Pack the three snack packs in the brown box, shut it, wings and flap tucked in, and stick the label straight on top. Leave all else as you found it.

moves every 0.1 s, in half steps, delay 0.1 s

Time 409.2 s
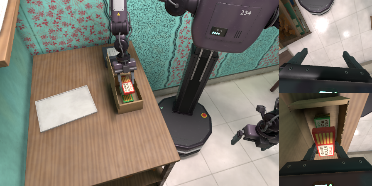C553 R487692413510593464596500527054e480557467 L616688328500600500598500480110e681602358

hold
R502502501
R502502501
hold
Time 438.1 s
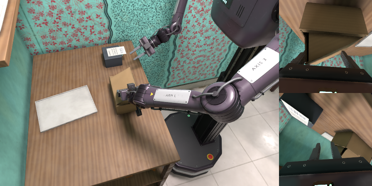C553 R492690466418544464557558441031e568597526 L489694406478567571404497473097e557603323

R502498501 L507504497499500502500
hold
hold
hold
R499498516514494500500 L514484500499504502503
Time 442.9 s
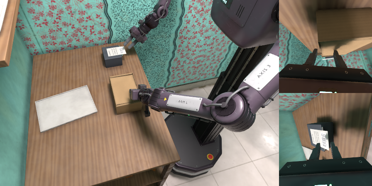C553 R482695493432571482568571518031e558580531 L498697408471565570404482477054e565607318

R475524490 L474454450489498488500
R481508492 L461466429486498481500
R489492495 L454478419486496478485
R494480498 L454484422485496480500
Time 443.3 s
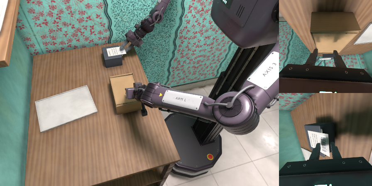C553 R476700491432571481568571518031e558588528 L493689398477573564403490476047e561599313

R498476499 L466488437488498482500
R500482500 L482492463492498490500
hold
hold
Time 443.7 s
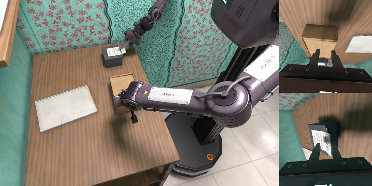C553 R475697491432571482569571518031e557585530 L485686385485581557403500474035e555592315

R504496498500500500469
hold
R501498498
hold
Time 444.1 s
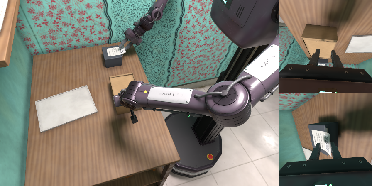C553 R476697491432571482569570518031e557584530 L485686385484581557403499474035e555592315

hold
hold
hold
hold
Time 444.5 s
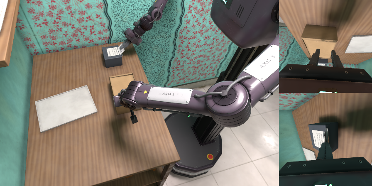C553 R475697491432571482568571518000e557584530 L485686385484581557403499474035e555592315

hold
hold
hold
R498484499
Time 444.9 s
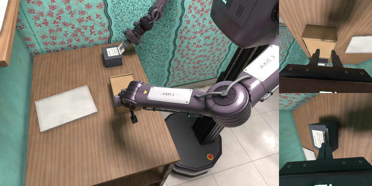C553 R475697491432571482568571518000e557584530 L485686385484581557403499474035e555592315

R492470497
R489462495
R489464495
R487464494
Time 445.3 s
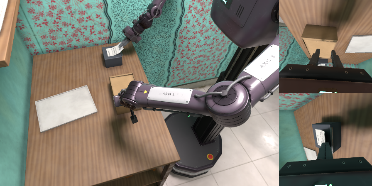C553 R474692491432571482569570518000e557581531 L485686385484581557403499474035e555592315

R489464495
R489466495
R488464496
R487458494
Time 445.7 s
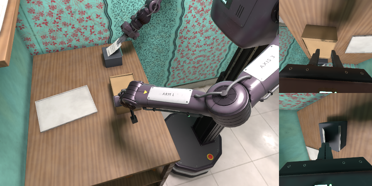C553 R470684490432571482569570518000e555574532 L485686385484581557403499474035e555592315

R487452486
R495458465
R506470439
R517482419
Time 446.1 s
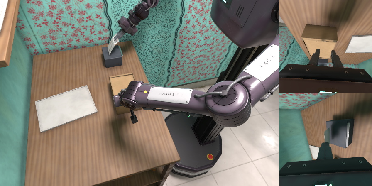C553 R468675484432571482569571518000e554570533 L485686385484581557403499474035e555592315

R523490411
R524492409
R524494409
R524494409
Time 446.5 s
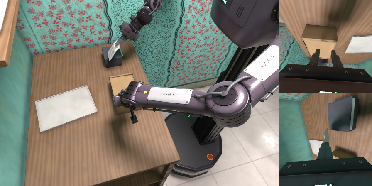C553 R472673465432571482569570518000e554579530 L485686385484581557403499474035e555592315

R524492409
R524492409
R524494409
R524494409
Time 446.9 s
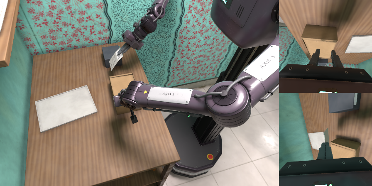C553 R476672448432571482569570518000e554590526 L485686385484581557403499474035e555592315

R524494409
R523496414
R522498423
R519500433
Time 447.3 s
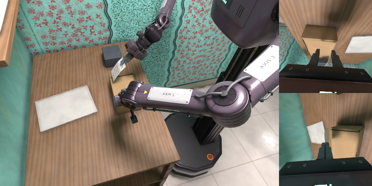C553 R481671426432571482569570518000e553607513 L485686385484581557403499474035e555592315

R517504441
R515506450
R512506457
R509504477
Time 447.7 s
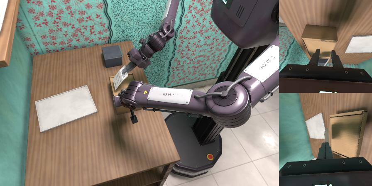C553 R484672414432571482569570518000e550612506 L485686385484581557403499474035e555592315

R506500492
R503498499
hold
R502500501
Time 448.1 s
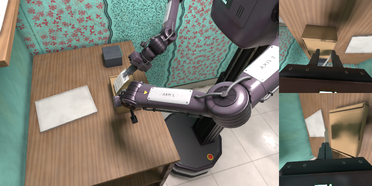C553 R485673411432571482569570518000e549614504 L485686385484581557403499474035e555592315

R502514501
R500528500
R503532499
R508530503
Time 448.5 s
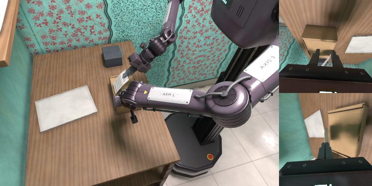C553 R484676411432571482569570518000e550615503 L485686385484581557403499474035e555592315

R515526503
R522524503
R524524504
R521524505
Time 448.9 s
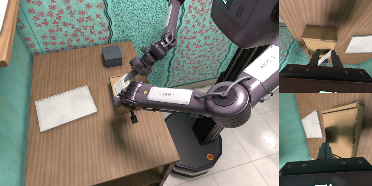C553 R487683412432571482569570518000e551616502 L485686385484581557403499474035e555592315

R517524504
R515526503e498504492 L501500506500500500497
R515528503 L497504529500500500507
R510528502 L490510556500500500504
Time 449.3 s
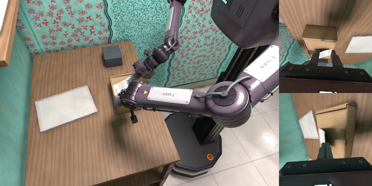C553 R490688413432571482569570518000e552617501 L485686385484581557403499474035e554592316

R508528503 L485512575
R505526503 L483512581500500500505
R503516502 L486516580
L488520570
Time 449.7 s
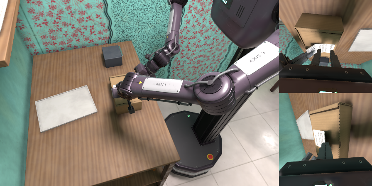C553 R492695414432571482569570518000e553618499 L481690402485581557403500475027e548596332

R504498498 L494528544
L497534518
L503528502
L504516498
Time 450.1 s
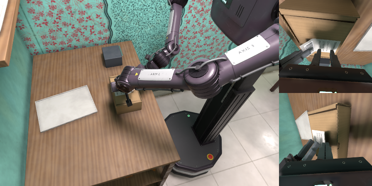C553 R492695414432571482569571518000e553618499 L479696411485581557403500475027e547599342

L502506497
L504504498
hold
hold
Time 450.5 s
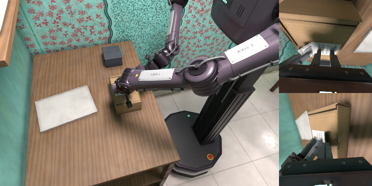C553 R492696414432571482569571518000e553618499 L479698411485581557403500475027e547600344

R502498497500500500514
R502498497500500500510
hold
hold
hold
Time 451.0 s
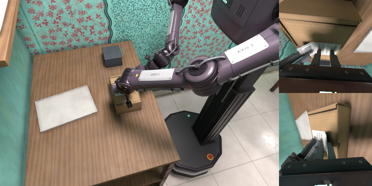C553 R492696414432571482569571518014e553618499 L479698411485581557403500475026e547600344

hold
R503498499
hold
R506494502
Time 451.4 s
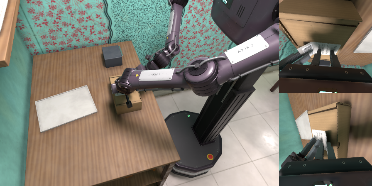C553 R492695413432571482569571518010e553618499 L479698411485580557403500475027e547600344

R517484504
R523478506
R524476507
R510476502 L504494498
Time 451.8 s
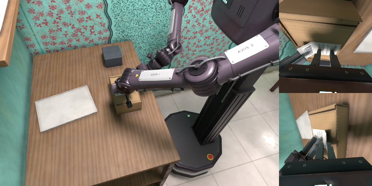C553 R495693414432571482569570518010e553617501 L479698411485580557403500475027e547600344

R486480495 L504478498
R474494492 L506462485500500500508e495480458
R480514491 L513456460
R490528493 L520460439500500500521
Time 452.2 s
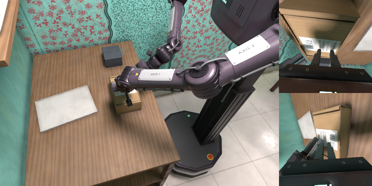C553 R493689414432571482569570518010e553617502 L479693410485581557403500475027e547598339

R499532497 L524464427
R503526499 L525470418500500500534
R504518501 L525470418
R503510499 L523472424501502498516
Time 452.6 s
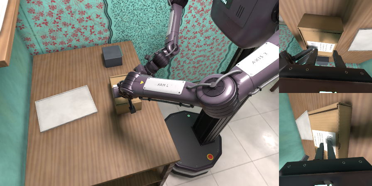C553 R491696414432571482569571518010e553619499 L484685392484581556403499474060e554592317

R503504499 L521478432
L513484453500500500500
L508492481
L504498498
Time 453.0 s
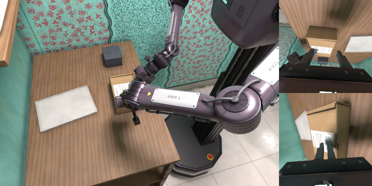C553 R491697414432571482568571518010e553619498 L487681379485581557403500474070e558590309

hold
hold
hold
R503484499
